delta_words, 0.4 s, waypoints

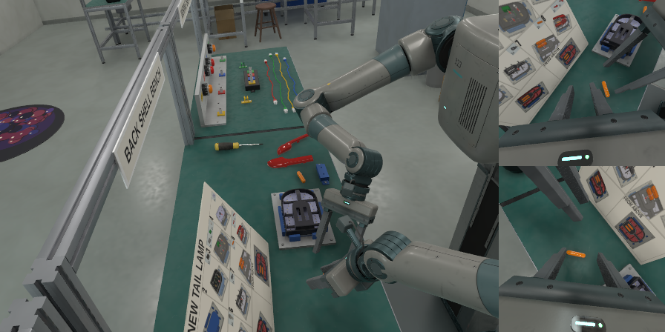R 143 774 612, -34 84 -42, -77 0 64, 77. L 95 732 520, -39 81 45, 76 0 65, 40. Base. Camera 1705, -6 60 80, 100 10 0

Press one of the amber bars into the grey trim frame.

R right 6 down 13 near 19 cw 4 L away 1 B500500500
